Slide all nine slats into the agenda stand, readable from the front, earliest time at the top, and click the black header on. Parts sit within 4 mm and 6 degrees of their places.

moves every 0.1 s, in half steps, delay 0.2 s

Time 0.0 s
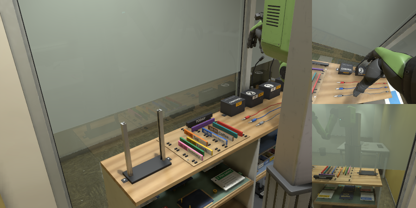C524 R614578564500600500481500598096t515488623i521606624m504606625r487607622e631588499

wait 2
Ri501500500r500489501
Ri502500500m501500500r500458494
Ri502500500m502500500r502437467
Rm502500500r503450448
Rr502479458
Rr501496480
Rr500499493
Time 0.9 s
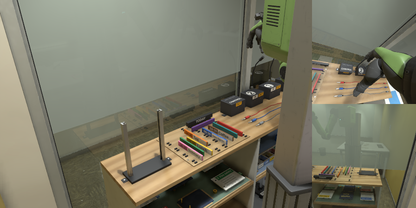C524 R614578564500600500481500598096t515488623i523606624m506606625r490540575e631588499

Rr500500495
Rr500501496 B500500503
B499500510
B499500521
R498500499 B498500533
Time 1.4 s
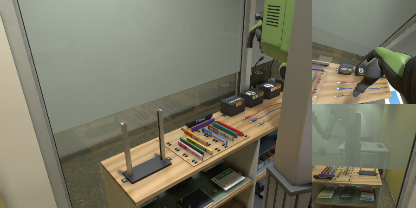C524 R614578564500600500481500598096t515488623i523606624m506606625r490540567e630588499

B498500543
B497500552
R498500499 B497500559
B496500567
B496500573
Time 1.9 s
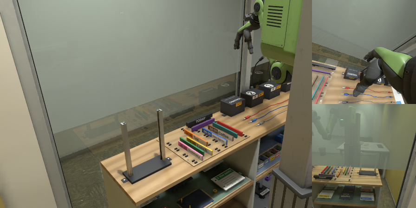C524 R591579563500600500464500593096t515488623i523606624m506606625r490540566e618588501

R498498499 B495500578
B495500581
R498500499 B495500583
B495500584
B495500583
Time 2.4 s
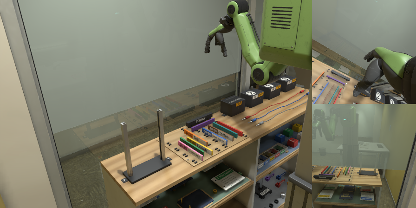C524 R558578554500600500442500582096t515488623i523606624m506606625r490540566e597588501

B495500580
B496500575
B496500571
B496500564
B497500556
